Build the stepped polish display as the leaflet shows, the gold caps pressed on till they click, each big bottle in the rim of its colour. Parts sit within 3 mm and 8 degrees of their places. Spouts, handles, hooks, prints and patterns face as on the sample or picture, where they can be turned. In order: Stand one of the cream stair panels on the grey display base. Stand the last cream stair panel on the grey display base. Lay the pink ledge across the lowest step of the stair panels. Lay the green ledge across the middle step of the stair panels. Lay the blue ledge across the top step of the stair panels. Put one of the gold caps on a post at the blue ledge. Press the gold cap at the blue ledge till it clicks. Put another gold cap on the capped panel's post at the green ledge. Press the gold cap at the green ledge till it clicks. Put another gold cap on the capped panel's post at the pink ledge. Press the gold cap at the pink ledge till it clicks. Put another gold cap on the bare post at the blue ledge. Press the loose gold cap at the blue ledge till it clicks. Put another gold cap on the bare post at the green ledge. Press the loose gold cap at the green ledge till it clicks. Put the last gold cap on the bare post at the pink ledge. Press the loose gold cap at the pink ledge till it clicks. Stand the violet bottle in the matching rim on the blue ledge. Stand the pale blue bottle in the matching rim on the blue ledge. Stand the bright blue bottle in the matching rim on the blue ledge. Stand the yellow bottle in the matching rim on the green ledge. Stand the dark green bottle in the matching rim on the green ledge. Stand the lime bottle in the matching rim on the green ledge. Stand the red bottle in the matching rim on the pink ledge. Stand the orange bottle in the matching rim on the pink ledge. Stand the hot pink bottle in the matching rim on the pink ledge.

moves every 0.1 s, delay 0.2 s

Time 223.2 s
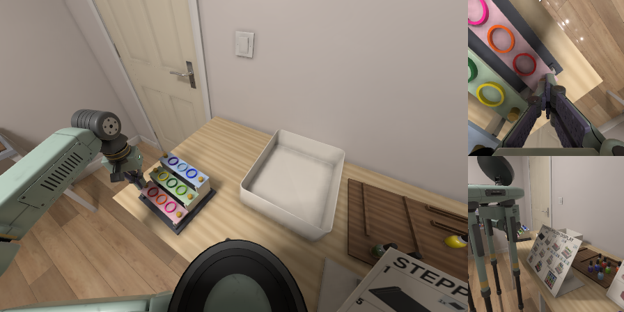C546 R415614328499600500403499476000e409564239

R505485499
R512466498
R524458495
R536463492500500500531
R545474490
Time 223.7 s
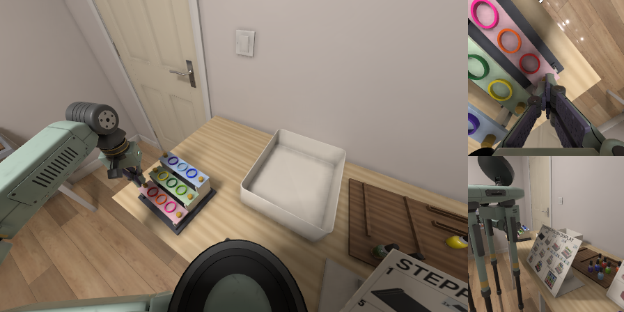C546 R419605327499600501403499476000e410557238

R550482489
R554488489
R554492490e504484507
R556496490e504484510
R557498489e504485514
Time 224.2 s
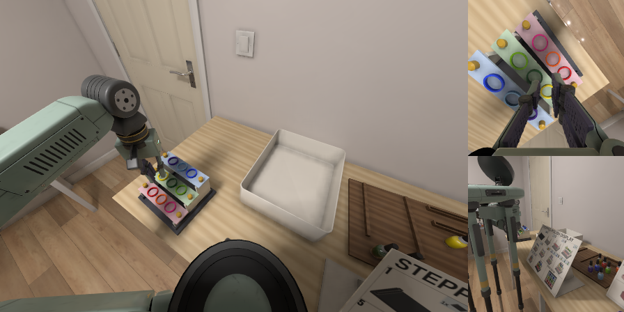C546 R444593322498600501403499476027e412549239

R557500489e504485518
R556501489e506482521
R555501489e503492530
R556501489e502498539
R557501489e503501547
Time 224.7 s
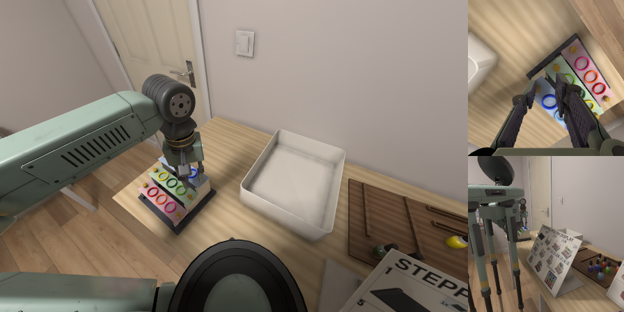C546 R473593316498600501403498476031e415541250

R556502489e508500552
R556502489e512501558
R557501488e519501564
R555501488500500498500e526501562
R555501488e534504565
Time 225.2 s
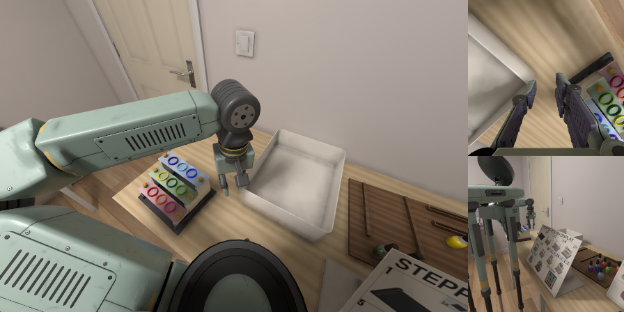C546 R502593310498600501403498476031e421540279

R556501488e542505567
R555501488e550505563
R555501487e555503556
R555501486e560502549
R555501486e564506545
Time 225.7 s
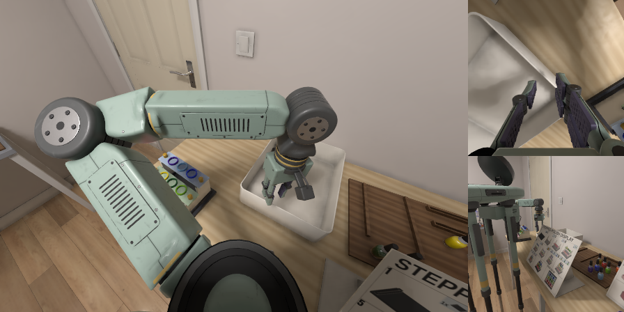C547 R531594303499600501403499476031e445540312

R555501486e566505537
R555501485e567506530
R555501484e567504522
R554501483e563499513
R554500483e561496506
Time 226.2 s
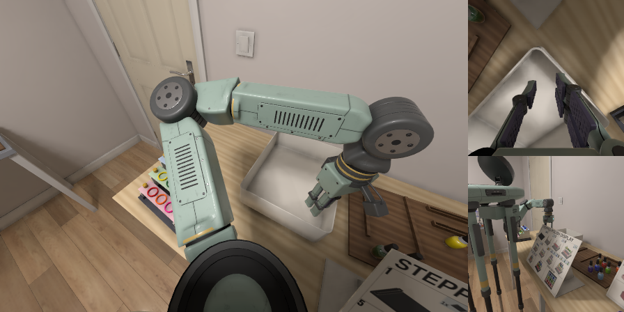C546 R560594295499600501403499476031e480542330

R554500483e563506505
R554501482e561509502
R553502481
R553501480
R554501479
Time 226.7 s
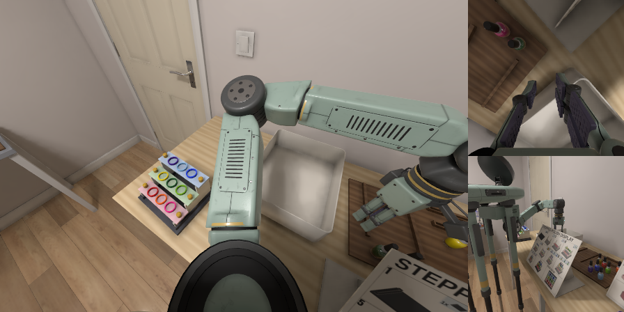C547 R587594286499600500403499476031e513543330

R553501479
R552501478
R551500477
R551501476
R551501476
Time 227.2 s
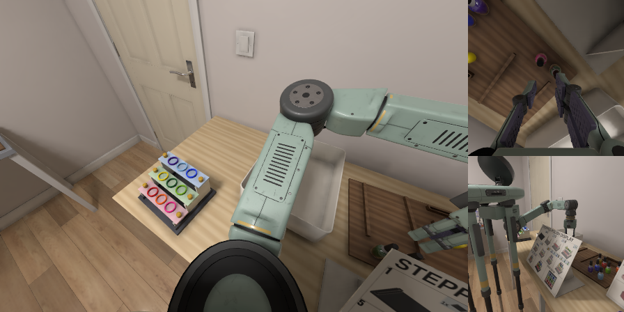C546 R618595273498600501403499476031e541542319

R551501474
R549501474500500498500
R549503473
R546505474
R536511479500500499500
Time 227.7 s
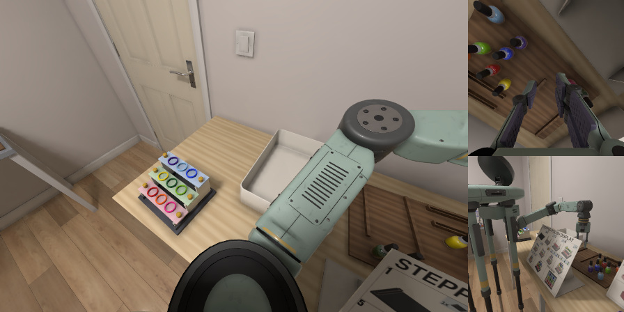C546 R641595260499600500403499476031e565545300

R526516485
R515517494
R506513499
R501507501
hold
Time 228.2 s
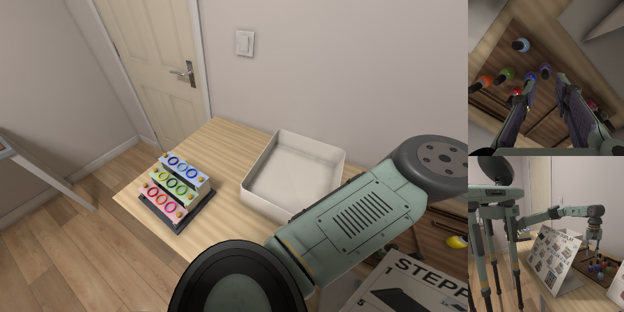C546 R655602251499600500403499476031e574550289

hold
hold
R500504500
R500510499
R500517498
R500521499
